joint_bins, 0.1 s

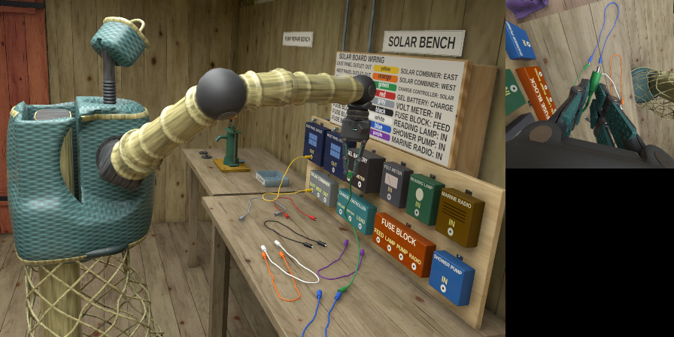R joints 154 55 31 93 118 93 -34, 688 -519 382, -6 -7 -100, -81 58 1, 14. Torso joints 653. Base. Camera -95 -1675 726, 36 90 -26, 93 -36 5

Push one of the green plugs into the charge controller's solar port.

132 129 133 127 128 136 105 0 128 128 128 128
